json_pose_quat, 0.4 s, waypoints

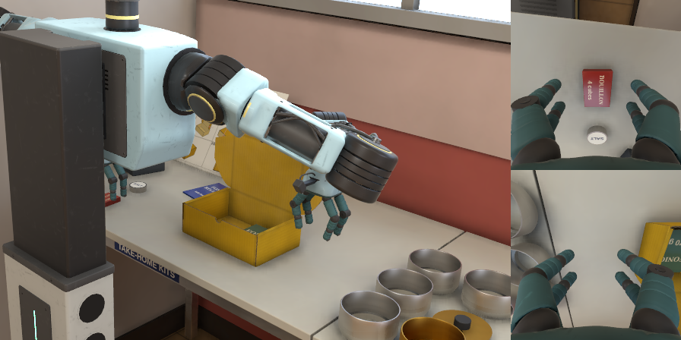R 358 -271 915, 0 0 -100, 1 100 0, 58, tips 19 -37 131, 19 37 131, -19 37 131, -19 -37 131. L 281 379 824, 0 -1 -100, -9 100 -1, 94, tips 19 55 131, 19 -55 131, -19 -55 131, -19 55 131. Base. Camera -744 -1010 1520, 72 60 -35, 66 -75 6
{"right": {"position": [0.358, -0.271, 0.915], "rotation": [0.002, -0.007, -1.000, 0.000], "gripper": 0.058, "thumb": [0.019, -0.037, 0.131], "index": [0.019, 0.037, 0.131], "middle": [-0.019, 0.037, 0.131], "ring": [-0.019, -0.037, 0.131]}, "left": {"position": [0.281, 0.379, 0.824], "rotation": [0.001, -0.044, 0.999, -0.004], "gripper": 0.094, "thumb": [0.019, 0.055, 0.131], "index": [0.019, -0.055, 0.131], "middle": [-0.019, -0.055, 0.131], "ring": [-0.019, 0.055, 0.131]}, "base": [0.000, 0.000, 0.000]}

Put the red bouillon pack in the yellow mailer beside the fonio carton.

{"right": {"gripper": 0.057, "index": [0.019, 0.037, 0.132], "middle": [-0.019, 0.038, 0.132]}, "left": {"position": [0.277, 0.388, 0.821], "rotation": [0.002, -0.046, 0.999, -0.002], "ring": [-0.019, 0.056, 0.131]}}
